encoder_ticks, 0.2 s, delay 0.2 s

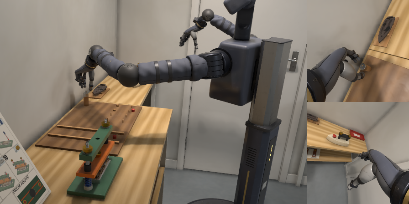R joints 89 65 -61 108 -106 88 -142, 539 -325 278, 0 0 -100, 100 1 0, 96, tips 15 -12 123, 21 106 124, 4 106 125, -13 107 122, -28 104 102. L joints 76 52 -70 74 69 -61 18, 682 363 114, 0 0 -100, -100 8 0, 42, tips 15 -18 125, 24 -76 126, 6 -75 125, -10 -40 66, -22 -39 59. Torso joints 674. Base. Camera -587 1397 621, 59 -74 -33, -77 -64 6
3064,2792,1352,3271,846,3054,433,96,15,-12,123,21,106,124,4,106,125,-13,107,122,-28,104,102,2914,2642,1254,2896,2829,1353,2253,42,15,-18,125,24,-76,126,6,-75,125,-10,-40,66,-22,-39,59,674,0,0,2048

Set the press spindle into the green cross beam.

3064,2792,1352,3271,846,3054,433,96,15,-12,123,21,106,124,4,106,125,-13,107,122,-28,104,102,2909,2640,1253,2896,2824,1361,2256,42,15,-18,125,23,-75,126,6,-75,125,-10,-40,66,-21,-39,59,674,0,0,2048
